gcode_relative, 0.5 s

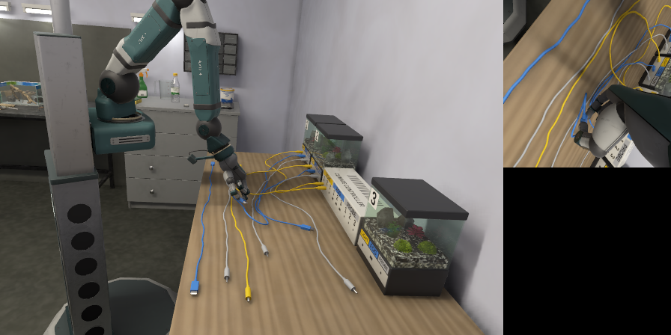R 309 -345 53, -12 -78 -61, 79 30 -53, 4, tips 19 32 108, 18 58 110, 7 45 62. Base. Camera -175 -1076 491, 53 77 -35, 84 -54 8

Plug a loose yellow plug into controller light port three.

G91 G1 X-73.1 Y-1.4 Z-6.1 A8.2 B15.5 C10.1 S0.0
